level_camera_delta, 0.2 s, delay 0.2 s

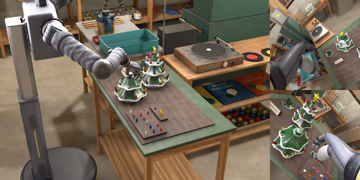R -22 1028 1839, 0 100 0, 79 0 61, 15, tips 15 33 123, 24 64 125, 6 63 125, -10 40 65, -21 39 59. L -147 729 2263, 0 100 0, -94 0 -35, 96, tips 15 12 123, 21 -106 124, 4 -106 125, -13 -107 122, -28 -104 102. Base. Camera 2037, 0 52 86, 100 1 0

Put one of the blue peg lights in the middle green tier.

R512534404500534500501t499498501i500499500m500501501r500500501l501500500 L500500500 B500500500
